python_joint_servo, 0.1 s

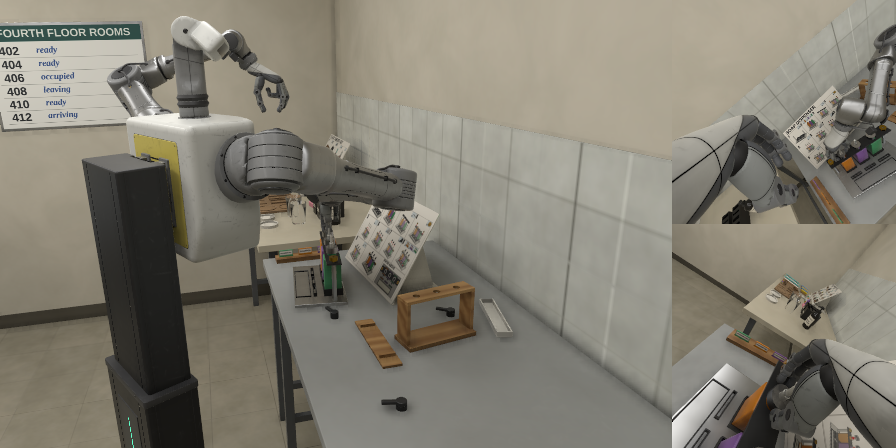R joints 73 12 -81 87 47 -53 46, 595 229 1011, -1 0 -100, 58 82 0, 37, tips 14 25 134, 26 78 135, 7 78 135, -11 43 71. L joints 80 104 -50 113 118 -72 1, 532 418 1405, 0 0 -100, -82 57 0, 33, tips 14 -26 134, 25 -75 136, 7 -75 135, -11 -44 71. Torso joints 864. Base. Camera -466 -1059 1550, 62 73 -30, 75 -66 -3
right.servo_j([1.276, 0.204, -1.422, 1.522, 0.814, -0.925, 0.801])
right.gripper.move(0.037)
right.move_thumb(0.014, 0.025, 0.134)
right.move_index(0.026, 0.078, 0.135)
right.move_middle(0.007, 0.078, 0.135)
right.move_ring(-0.011, 0.043, 0.071)
left.servo_j([1.397, 1.807, -0.871, 1.971, 2.051, -1.248, 0.012])
left.gripper.move(0.033)
left.move_thumb(0.014, -0.026, 0.134)
left.move_index(0.025, -0.075, 0.136)
left.move_middle(0.007, -0.075, 0.135)
left.move_ring(-0.011, -0.044, 0.071)
torso.move(0.864)
base.move(0.000, 0.000, 0.000)

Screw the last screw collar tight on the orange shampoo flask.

right.servo_j([1.282, 0.207, -1.426, 1.517, 0.837, -0.907, 0.763])
right.gripper.move(0.036)
right.move_index(0.026, 0.079, 0.135)
right.move_middle(0.006, 0.078, 0.135)
left.servo_j([1.397, 1.807, -0.871, 1.971, 2.051, -1.248, 0.011])
left.move_thumb(0.015, -0.025, 0.134)
left.move_index(0.025, -0.076, 0.135)
left.move_middle(0.007, -0.076, 0.135)
left.move_ring(-0.011, -0.043, 0.071)
base.move(0.000, 0.000, -0.001)
